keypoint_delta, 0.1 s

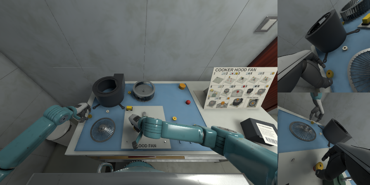R -21 545 207, 0 100 0, -59 0 81, 20, tips 15 23 124, 16 71 125, 6 44 70. L -337 561 296, 0 100 0, 0 0 -100, 24, tips 15 -19 125, 15 -74 125, 6 -44 74. Base. Head 0 49. Camera 1405, 0 75 66, 100 0 0

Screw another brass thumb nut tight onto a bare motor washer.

R504478501498500505504500498t500500500i500501500m500500502 L500501500501500504500500495t500497499i500504499m500500499 B500500500 E499501
